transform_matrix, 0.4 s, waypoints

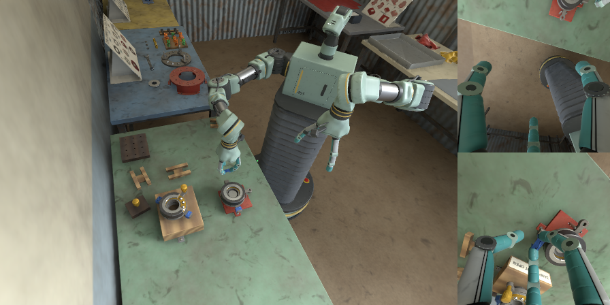R 611 -194 106, -1 0 -100, 65 76 0, 28, tips 0 -27 146, 17 9 149, -17 9 149. L 543 110 332, 0 0 -100, 0 -100 0, 142, tips 0 82 147, 71 -41 147, -71 -41 147. Base. Camera 1198 32 928, -61 -23 -75, -43 90 7
right matrix: -0.760 0.650 -0.005 0.611 0.650 0.760 0.003 -0.194 0.006 -0.002 -1.000 0.106; gripper: 0.028; thumb: 0.000 -0.027 0.146; index: 0.017 0.009 0.149; middle: -0.017 0.009 0.149
left matrix: 1.000 0.001 -0.002 0.543 0.001 -1.000 0.001 0.110 -0.002 -0.001 -1.000 0.332; gripper: 0.142; thumb: 0.000 0.082 0.147; index: 0.071 -0.041 0.147; middle: -0.071 -0.041 0.147
base: 0.000 0.000 0.000

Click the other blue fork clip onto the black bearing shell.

right matrix: -0.718 0.696 0.003 0.620 0.696 0.718 0.000 -0.184 -0.003 0.002 -1.000 0.091; gripper: 0.013; thumb: 0.000 -0.028 0.147; index: 0.001 0.008 0.143; middle: -0.001 0.008 0.143
left matrix: 1.000 0.001 -0.001 0.542 0.001 -1.000 0.001 0.109 -0.001 -0.001 -1.000 0.332
